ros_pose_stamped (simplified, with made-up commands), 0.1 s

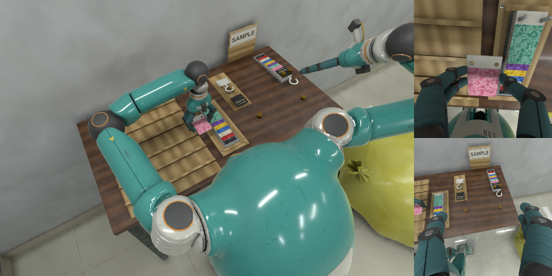R 219 -358 330, 66 -15 -73, -18 -98 4, 126, tips 0 -75 146, 12 74 147, -12 74 147. L 403 -19 84, -2 2 -100, -4 -100 -2, 52, tips 0 35 145, 12 -33 146, -12 -33 146. Base. Camera -96 240 811, 49 -28 -83, -53 -85 -3
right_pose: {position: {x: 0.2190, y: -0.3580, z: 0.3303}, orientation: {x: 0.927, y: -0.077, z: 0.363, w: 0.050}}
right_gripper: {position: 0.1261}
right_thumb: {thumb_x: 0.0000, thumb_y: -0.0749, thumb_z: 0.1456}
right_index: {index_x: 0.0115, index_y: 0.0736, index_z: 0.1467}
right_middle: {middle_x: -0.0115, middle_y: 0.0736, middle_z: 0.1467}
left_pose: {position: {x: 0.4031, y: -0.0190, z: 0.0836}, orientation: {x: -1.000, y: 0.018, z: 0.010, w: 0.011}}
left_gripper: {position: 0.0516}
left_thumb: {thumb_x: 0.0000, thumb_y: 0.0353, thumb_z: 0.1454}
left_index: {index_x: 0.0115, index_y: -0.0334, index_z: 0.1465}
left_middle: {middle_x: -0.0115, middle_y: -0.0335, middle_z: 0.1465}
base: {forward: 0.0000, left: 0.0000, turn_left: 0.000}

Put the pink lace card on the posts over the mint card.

right_pose: {position: {x: 0.2190, y: -0.3580, z: 0.3301}, orientation: {x: 0.927, y: -0.076, z: 0.363, w: 0.050}}
left_pose: {position: {x: 0.4310, y: -0.0650, z: 0.0827}, orientation: {x: -1.000, y: 0.018, z: 0.007, w: 0.008}}
left_gripper: {position: 0.0366}
left_thumb: {thumb_x: 0.0000, thumb_y: 0.0275, thumb_z: 0.1438}
left_index: {index_x: 0.0115, index_y: -0.0260, index_z: 0.1454}
left_middle: {middle_x: -0.0115, middle_y: -0.0270, middle_z: 0.1454}
